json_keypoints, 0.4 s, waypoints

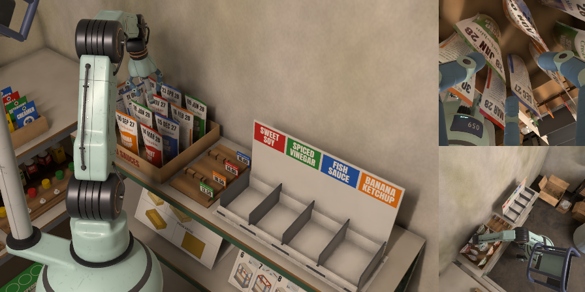R 510 115 220, 6 -9 -99, 10 -99 10, 64, tips 0 -40 146, 34 20 147, -35 20 147. Base. Camera -719 -572 1146, 72 26 -64, 33 -94 -1
{"arm": {"points": [502.1, 125.8, 339.3, 505.5, 156.5, 216.1, 514.2, 73.8, 224.0], "thumb": [0.0, -39.7, 146.5], "index": [34.3, 20.0, 146.9], "middle": [-34.6, 19.9, 147.0]}, "base": [0.0, 0.0, 0.000]}

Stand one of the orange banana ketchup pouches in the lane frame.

{"arm": {"points": [563.7, 259.4, 345.5, 582.1, 282.4, 221.8, 550.6, 204.9, 231.4], "thumb": [0.0, -40.0, 146.1], "index": [35.4, 20.4, 146.3], "middle": [-34.9, 20.1, 147.0]}, "base": [-0.1, 0.2, 0.000]}
